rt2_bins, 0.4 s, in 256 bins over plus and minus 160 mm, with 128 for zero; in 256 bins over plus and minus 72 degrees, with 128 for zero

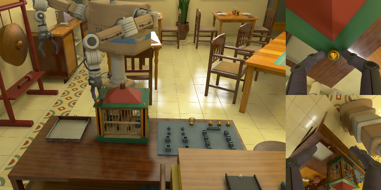R 325 -304 359, 6 24 -97, -96 26 0, 69, tips 0 -43 146, 0 42 147. L 508 254 248, 0 0 -100, 36 93 0, 34, tips 0 26 146, 0 -25 147. Base. Camera 1302 1026 854, -75 -47 -47, -53 85 -1

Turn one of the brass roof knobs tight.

0 128 128 128 128 128 128 115 128 128 128 128 128 128 127 128 128 128 128 213 185 128 128 128 128 128 128 128 128 128
